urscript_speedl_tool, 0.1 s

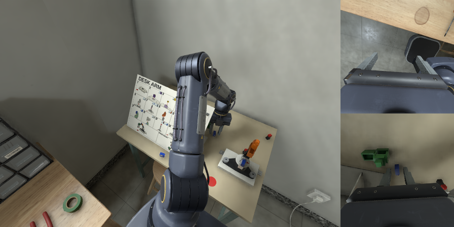R 240 688 494, -5 98 -20, 97 0 -23, 34. L -444 480 -348, 0 100 0, 41 0 91, 110. Base. Camera 715, 0 74 67, 100 0 0

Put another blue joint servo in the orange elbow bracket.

speedl(in_tool([0.000, 0.000, 0.000, 0.00, 0.00, 0.00]), a=5) # right
rq_move(255) # right
speedl(in_tool([0.000, 0.000, 0.000, 0.00, 0.00, 0.00]), a=5) # left
rq_move(0) # left
set_base([0.000, 0.000, 0.00])
